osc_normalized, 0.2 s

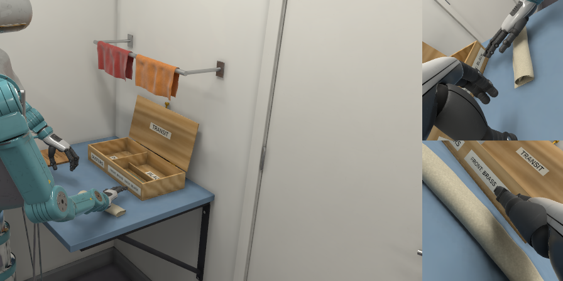R 425 61 783, 31 28 -91, 67 62 41, 30, tips 56 103 75, 27 144 97, 5 154 102. L 298 283 888, 11 -9 -99, -77 62 -14, 57, tips 15 -11 124, 21 -83 126, 4 -83 125. Base. Camera -52 -1382 1675, 49 80 -36, 87 -49 9

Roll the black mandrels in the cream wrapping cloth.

[-0.027, -0.068, 0.061, 0.000, 0.000, 0.000, 0.38, 0.000, 0.000, 0.000, 0.000, 0.000, 0.000, 0.000, 0.000, 0.000, 0.000, 0.000, 0.000, 0.000, 0.000, 0.000, -0.21, 0.000, 0.000, 0.000, 0.000, 0.000, 0.000, 0.000, 0.000, 0.000, 0.000, 0.000, 0.000]
